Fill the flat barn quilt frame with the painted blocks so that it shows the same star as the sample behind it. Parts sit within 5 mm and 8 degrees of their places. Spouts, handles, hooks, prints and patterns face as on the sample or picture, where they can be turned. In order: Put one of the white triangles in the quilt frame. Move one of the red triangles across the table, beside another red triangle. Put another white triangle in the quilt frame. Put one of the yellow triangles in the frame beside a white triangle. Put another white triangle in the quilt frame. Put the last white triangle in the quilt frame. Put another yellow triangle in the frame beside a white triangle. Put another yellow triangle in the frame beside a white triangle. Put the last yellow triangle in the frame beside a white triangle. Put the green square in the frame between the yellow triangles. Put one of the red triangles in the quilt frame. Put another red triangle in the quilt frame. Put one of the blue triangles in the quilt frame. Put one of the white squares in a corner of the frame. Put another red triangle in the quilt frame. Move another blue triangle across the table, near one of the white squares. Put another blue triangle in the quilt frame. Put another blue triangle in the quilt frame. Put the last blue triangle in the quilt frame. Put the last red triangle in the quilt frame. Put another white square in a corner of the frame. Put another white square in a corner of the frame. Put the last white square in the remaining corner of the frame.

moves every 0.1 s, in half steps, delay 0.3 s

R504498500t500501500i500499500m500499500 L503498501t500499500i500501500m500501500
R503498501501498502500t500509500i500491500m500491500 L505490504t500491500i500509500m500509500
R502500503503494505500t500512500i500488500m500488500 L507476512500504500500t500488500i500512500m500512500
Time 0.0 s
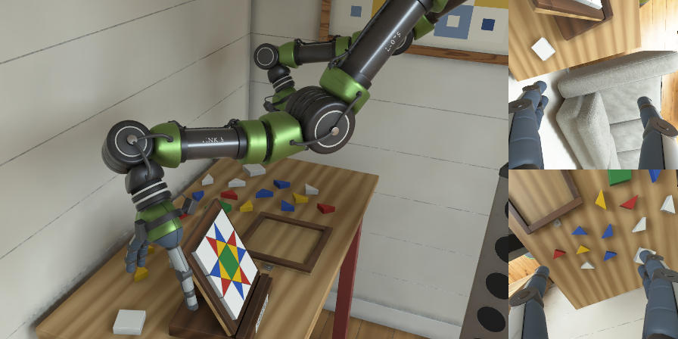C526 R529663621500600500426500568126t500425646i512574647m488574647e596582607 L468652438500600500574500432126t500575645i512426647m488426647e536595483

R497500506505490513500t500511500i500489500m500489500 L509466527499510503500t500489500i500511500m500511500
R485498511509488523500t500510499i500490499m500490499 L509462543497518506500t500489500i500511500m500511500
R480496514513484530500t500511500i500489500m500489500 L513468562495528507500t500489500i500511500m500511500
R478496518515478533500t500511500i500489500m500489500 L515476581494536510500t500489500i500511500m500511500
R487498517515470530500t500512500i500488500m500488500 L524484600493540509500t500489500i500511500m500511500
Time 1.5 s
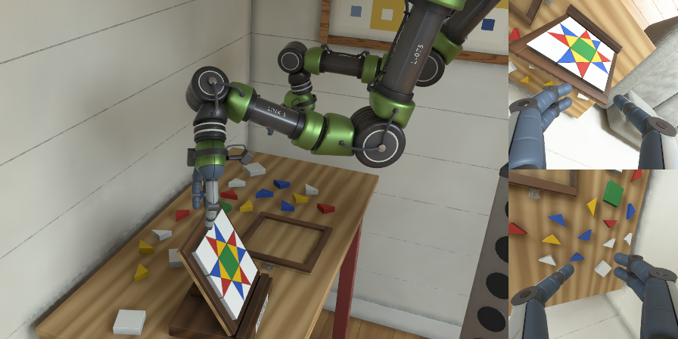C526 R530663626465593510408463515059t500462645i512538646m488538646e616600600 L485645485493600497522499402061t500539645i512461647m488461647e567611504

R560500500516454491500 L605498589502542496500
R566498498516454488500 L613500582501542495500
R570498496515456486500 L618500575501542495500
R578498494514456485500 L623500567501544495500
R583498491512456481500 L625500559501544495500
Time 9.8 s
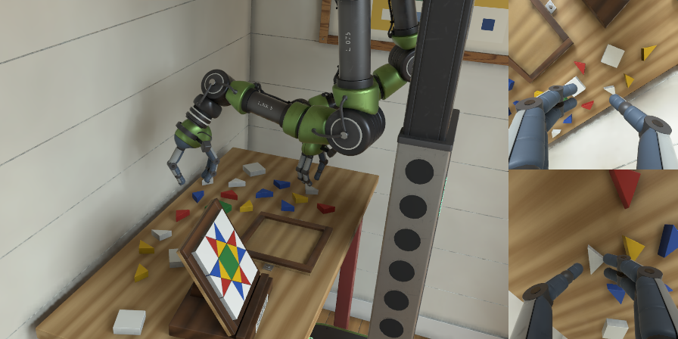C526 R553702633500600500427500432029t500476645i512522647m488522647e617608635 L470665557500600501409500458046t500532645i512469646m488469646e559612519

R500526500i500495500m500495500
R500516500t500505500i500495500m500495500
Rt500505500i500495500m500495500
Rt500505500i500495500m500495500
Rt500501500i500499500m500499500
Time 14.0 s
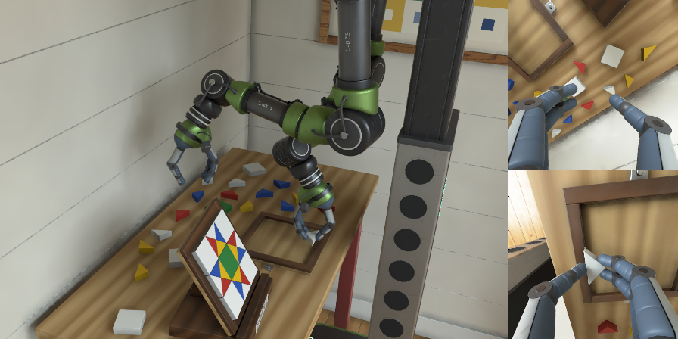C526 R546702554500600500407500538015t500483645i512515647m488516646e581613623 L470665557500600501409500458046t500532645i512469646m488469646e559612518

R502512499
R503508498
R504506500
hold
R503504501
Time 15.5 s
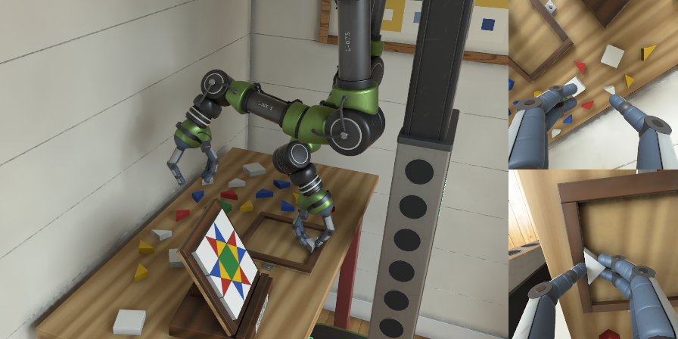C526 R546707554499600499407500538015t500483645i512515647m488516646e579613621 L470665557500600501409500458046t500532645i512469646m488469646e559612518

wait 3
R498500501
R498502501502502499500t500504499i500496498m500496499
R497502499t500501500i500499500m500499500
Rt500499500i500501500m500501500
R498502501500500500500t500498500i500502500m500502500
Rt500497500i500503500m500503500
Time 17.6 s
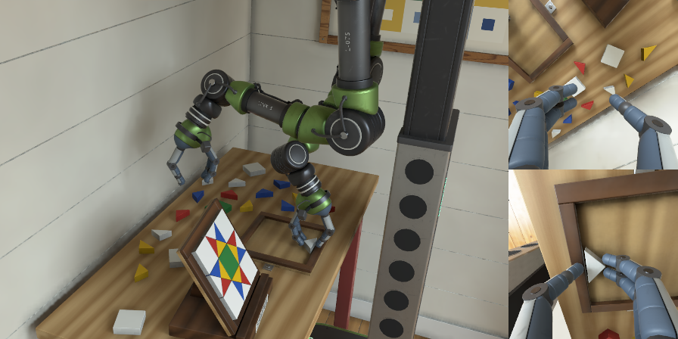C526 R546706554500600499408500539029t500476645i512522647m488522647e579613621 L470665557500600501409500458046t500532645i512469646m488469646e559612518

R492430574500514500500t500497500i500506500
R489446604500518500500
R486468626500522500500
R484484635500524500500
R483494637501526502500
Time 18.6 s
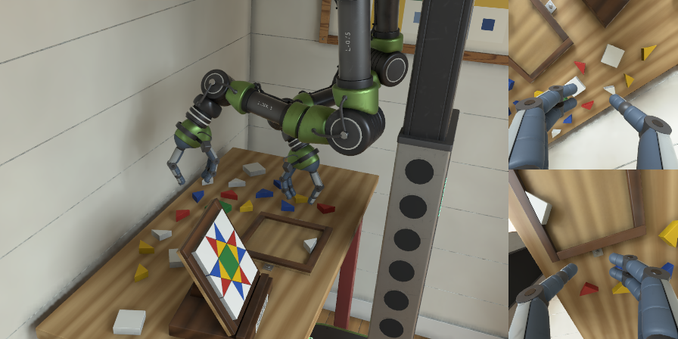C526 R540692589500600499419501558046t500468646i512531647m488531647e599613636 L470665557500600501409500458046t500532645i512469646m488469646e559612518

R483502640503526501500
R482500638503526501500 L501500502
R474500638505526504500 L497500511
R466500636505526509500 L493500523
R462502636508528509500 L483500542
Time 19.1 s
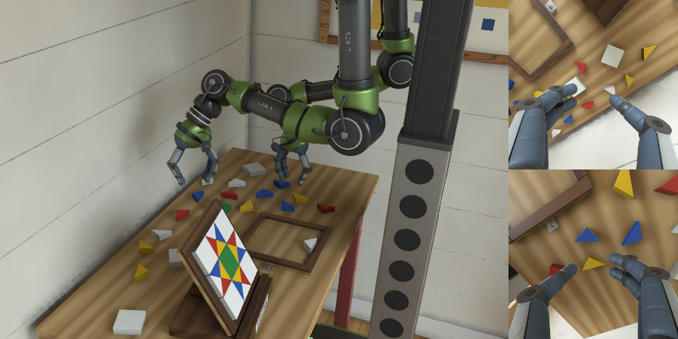C526 R536692618500600498431501572046t500468646i512531647m488531647e606611630 L470665557500600501409500458046t500532645i512469646m488469646e559612518

R463502635509528511500 L476504558
R465500639510526508500 L469514574
R470500638510526508500 L467524582
R474500641509524507500 L467536582
R478500640507524505500 L469548581
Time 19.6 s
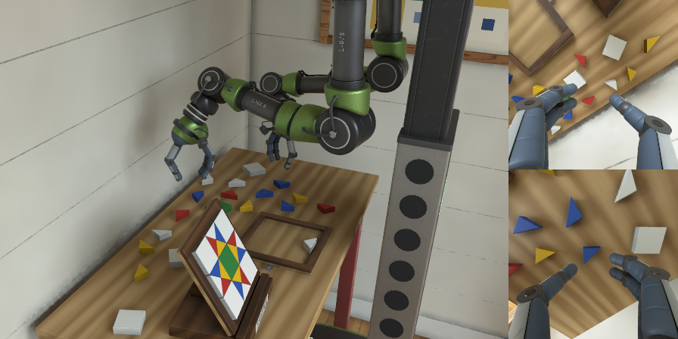C526 R528692646494600502446495584046t500468646i512531647m488531647e598613624 L467665565500600500409500458046t500532645i512469646m488469646e554613521

R483498640505524501500 L473558572
R486498638504524500500 L476568565
R490498638501524497500 L478576557
R493498639498524497500 L482582548
R499498640493524492500 L486588539
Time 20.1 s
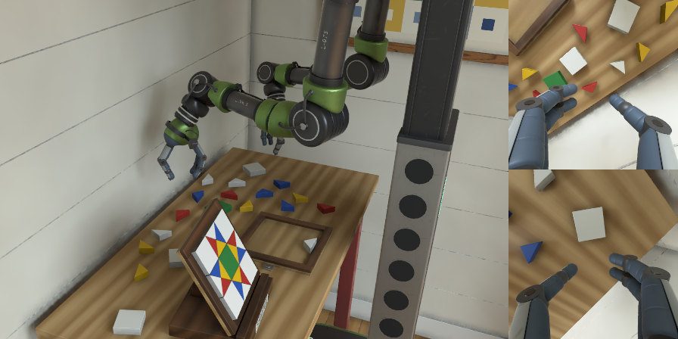C526 R522692675492599507462490592046t500468646i512531647m488531647e585614631 L460674581500600500409500458046t500532645i512469646m488469646e541613530

R503498635489524490500 L489590529
R505498615488522491500 L493584520
R505496592489518493500 L495572512
R503496565493512495500 L499554505
R502494543498508497500 L502536499
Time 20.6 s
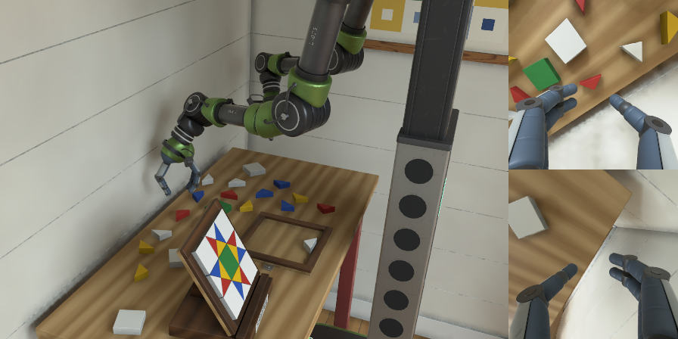C526 R521693706498600503480497598046t500468646i512531647m488531647e567608656 L455694591500600500409500458046t500532645i512469646m488469646e531611541

R499496522 L502518499
R500496507
hold
L501500497
hold
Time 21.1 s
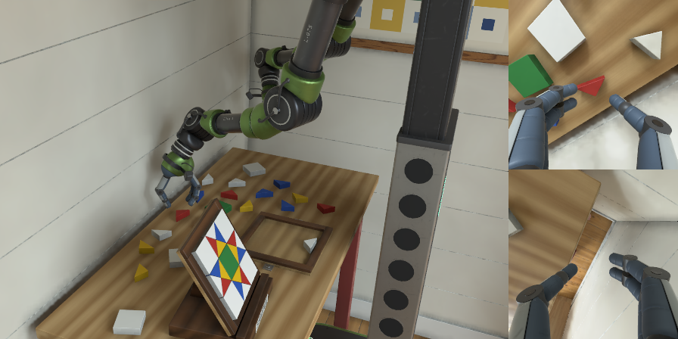C526 R521692716500600500486500599046t500468646i512531647m488531647e563603666 L455702592500600500409500458046t500532645i512469646m488469646e528610544

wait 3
R502496496 L501498495
hold
hold
L502498496
R501498497
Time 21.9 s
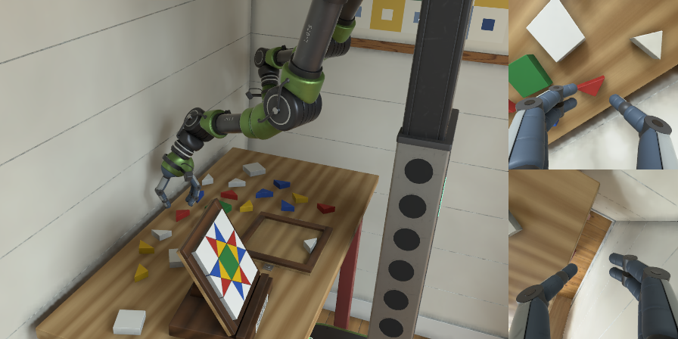C526 R521692716500600500486500599046t500468646i512531647m488531647e562603666 L455702592500600500409500458046t500532645i512469646m488469646e528610544

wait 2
L504506500
L506516503
L506522503
L504526500
L503528498
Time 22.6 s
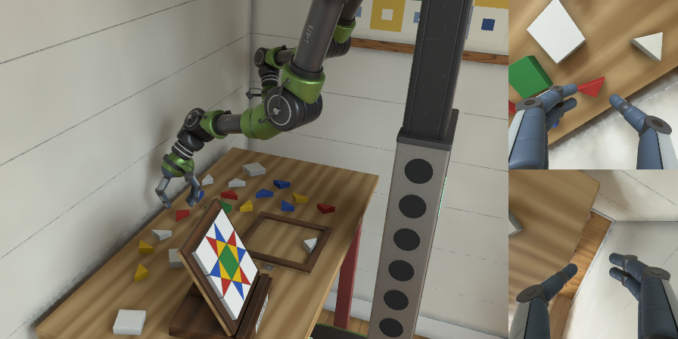C526 R521692716500600500486500599046t500468646i512531647m488531647e562603666 L456703592500600500409500458046t500532645i512469646m488469646e528611544

L502528499t500497500i500504500m500504500
L501522497t500489500i500512500m500512500
Lt500489500
L501506497t500489500i500512500m500512500
Lt500499500i500501500m500501500
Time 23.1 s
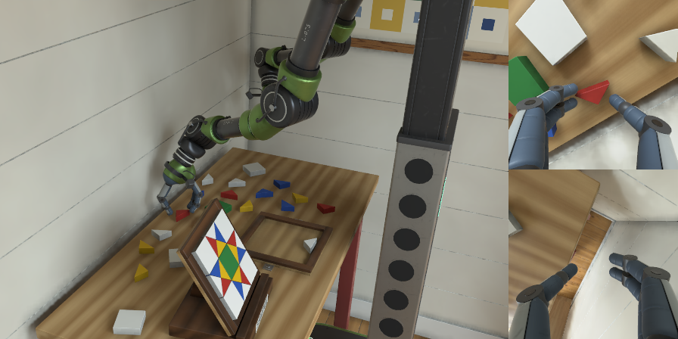C526 R521692716500600500486500599046t500468646i512531647m488531647e562603666 L456708592500600500409500458043t500531645i512471646m488471646e526610546

Lt500497499i500503499m500503499
Lt500495498i500504498m500503498
hold
Lt500494499i500505499m500504499
Li500504499
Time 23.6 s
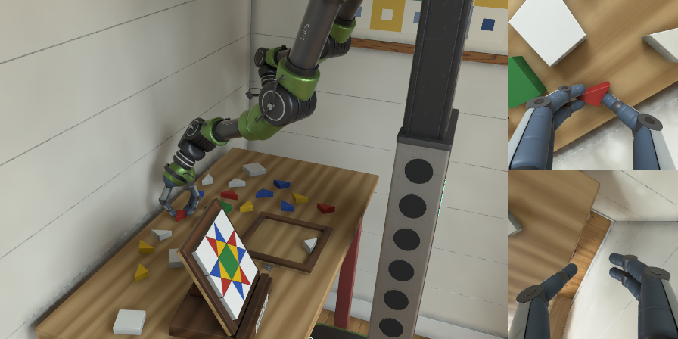C526 R521692716500600500486500599046t500468646i512531647m488531647e562603666 L456710592500600500409500458024t500521645i512480646m488481646e525609547

hold
Li500505499m500504499
L502496496
L503484498
L506468499
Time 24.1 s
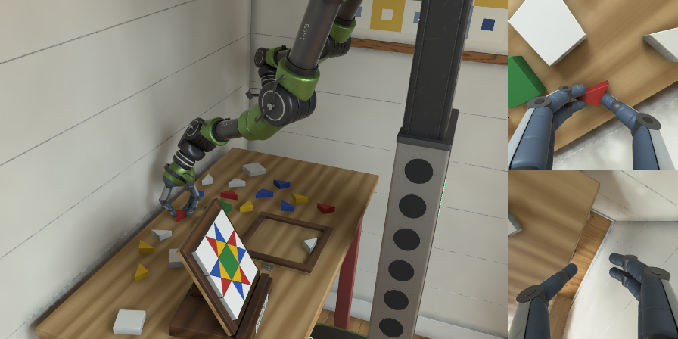C526 R521692716500600500486500599046t500468646i512531647m488531647e562603666 L456710592500600500409500458021t500519645i512481646m488482646e525609547

L524446505500492500500
L547434509500484500500
L578436519500472500500
L603452525500464500500
L621472529499458498500
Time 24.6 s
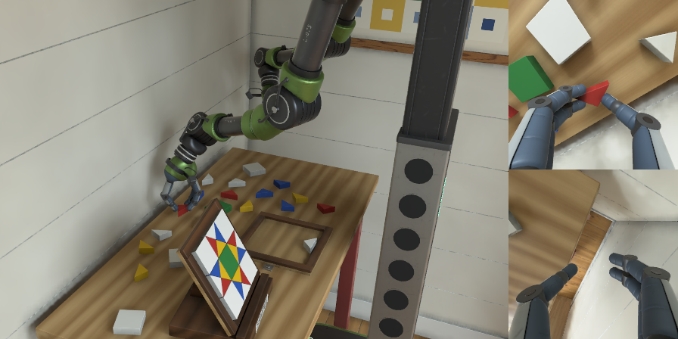C526 R521692716500600500486500599046t500468646i512531647m488531647e562603666 L458704593500600500410500456021t500520645i512481646m488482646e528610545

R501498497 L628488532499454498500
L632496531499452498500
L633498533500452500500
L633500533502452499500
L633500533502452499500
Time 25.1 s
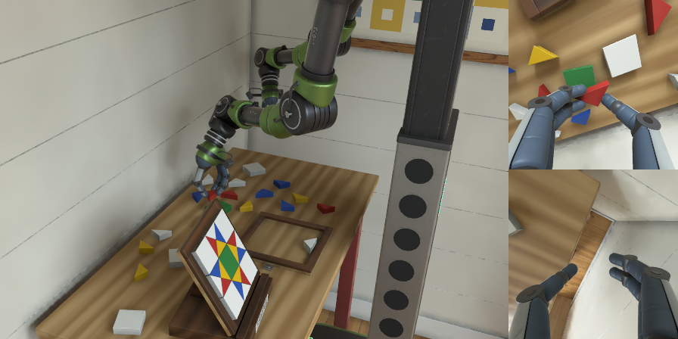C526 R521692716500600500486500599046t500468646i512531647m488531647e562603666 L480696599499600500425500434021t500520645i512481646m488482646e536612541

L633500533501452497500
L633500533501454497500
L630500540503454498500
L627500546508456498500
L625500552510456497500
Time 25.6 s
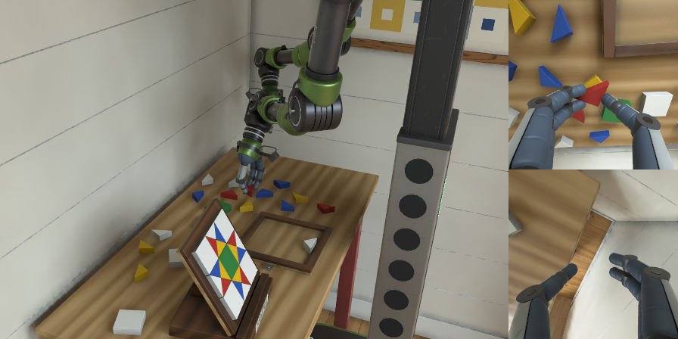C526 R521692716500600500486500599046t500468646i512531647m488531647e562603666 L507696607499600501452500412021t500520645i512481646m488482646e540612543

L625500554513456495500
L624500553511456496500
L625500543508454493500
L626500533501454495500
L625502519494454494500
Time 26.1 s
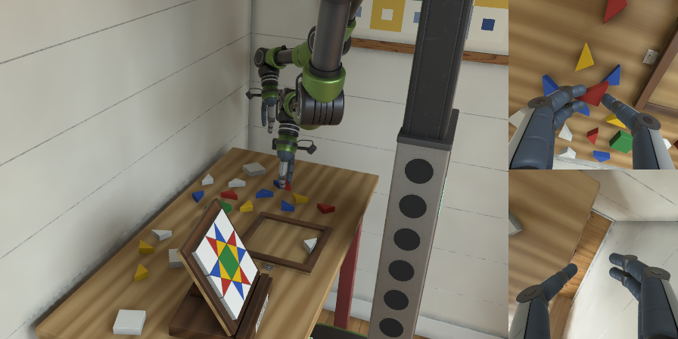C526 R521692716500600500486500599046t500468646i512531647m488531647e562603666 L536696618498600507484507401021t500520645i512481646m488482646e544611550

L624506510488454495500
L620514504486456496500
L605526505489462497500
L586534508495468499500
L556534509
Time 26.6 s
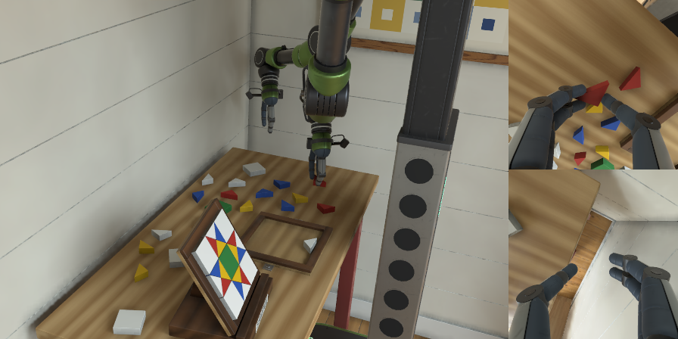C526 R521692716500600500486500599046t500468646i512531647m488531647e562603666 L558697623499600504513504401021t500520645i512481646m488482646e548609557

L531528505499488498500
L513518502
hold
hold
hold
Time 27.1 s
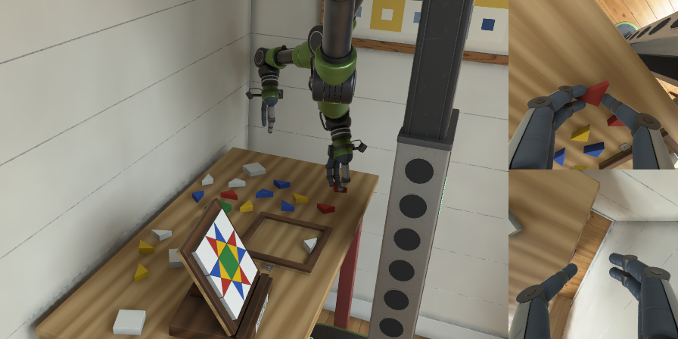C526 R521692716500600500486500599046t500468646i512531647m488531647e562603666 L572703625499600500530500405021t500520645i512481646m488482646e553604568

hold
L500516496503496498500
L497530495507494496500
L497534495
L498528497t500495498
L499518498t500497499i500502499m500501500
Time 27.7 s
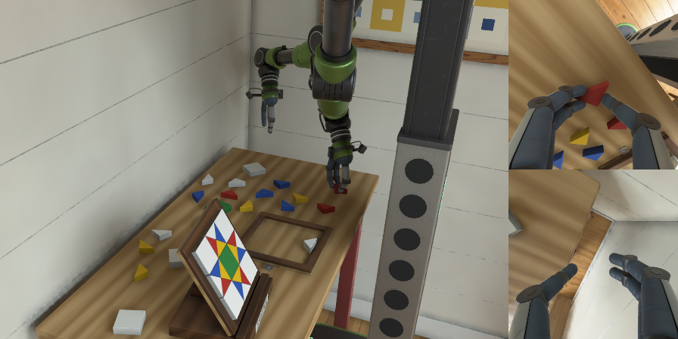C526 R521692716500600500486500599046t500468646i512531647m488531647e562603666 L573704625500600500531500405021t500520645i512481646m488482646e554603570

L499510498502500499500t500503500i500497500m500496500
L501506497t500506501i500494500m500493501
L501504497t500506501i500494501m500493501
L501492497i500495500m500493500
L501478497t500504500i500496500m500495500
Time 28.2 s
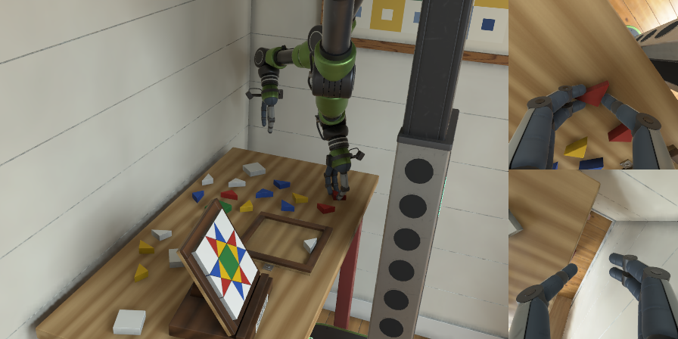C526 R521692716500600500486500599046t500468646i512531647m488531647e562603666 L572710625501600502533502406022t500520645i512481646m488482646e553602572

L495456491500496500500t500507500i500493500m500493500
L484438484500492500500m500495500
L458432464500478500500i500496500
L434436446500466500500
L415456430498456501500
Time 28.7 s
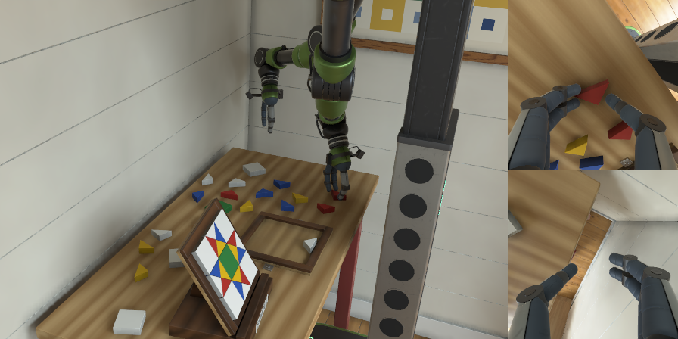C526 R521692716500600500486500599046t500468646i512531647m488531647e562603666 L572708625502600503534502406038t500528646i512473647m488472646e553604569

L406476423498452501500
L402490421498450501500
L402496421498450501500
L402498421500450500500
R501498497 L402500421498450501500
